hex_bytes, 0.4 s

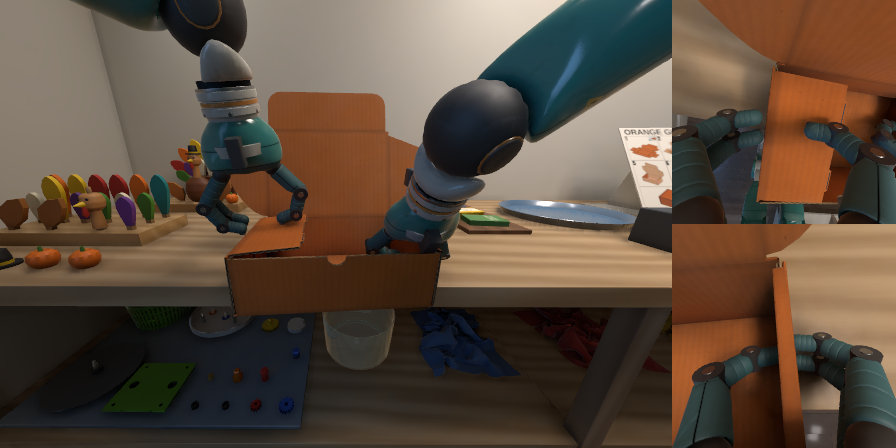R 105 165 342, -2 78 62, 100 0 3, 5, tips 0 -9 127, 12 13 130, -12 13 130. L -106 101 316, 6 96 28, 98 -10 17, 40, tips 0 29 129, 12 -29 131, -12 -28 130. Base. Head 0 17. Camera 1079, 0 29 96, 100 0 0

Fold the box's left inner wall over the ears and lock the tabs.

800800800800800800FF980080080080080080080080080082C82B9486A0A4D893E098007377A48008987C08008927C1800800800800800
